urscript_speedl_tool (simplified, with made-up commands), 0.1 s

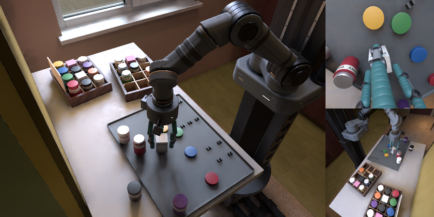R 8 721 543, 0 100 0, 84 0 54, 62. Camera 779, 1 72 70, 100 -2 0

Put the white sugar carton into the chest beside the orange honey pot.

speedl(in_tool([0.000, 0.000, 0.000, 0.00, 0.00, 0.00]), a=5)
rq_move(163)
